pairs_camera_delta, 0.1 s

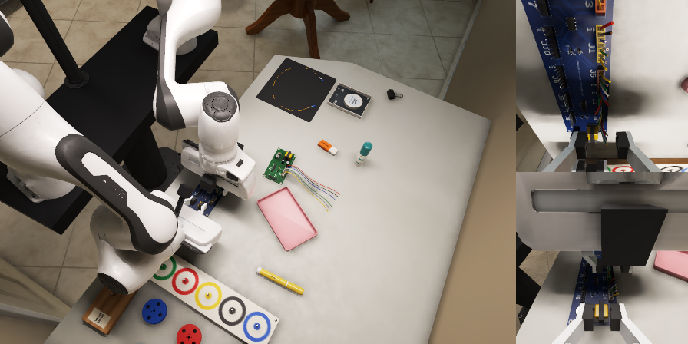R -155 81 865, 44 -48 76, 87 45 -22, 16. L -108 38 893, -12 60 79, 87 45 -22, 30. Camera 859, 4 -49 -87

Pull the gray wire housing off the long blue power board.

R: position x=+2 y=+3 z=+16 rotation rx=+0.1 ry=-0.1 rz=+0.0 | L: position x=-7 y=+17 z=+14 rotation rx=+0.1 ry=-0.1 rz=+0.0
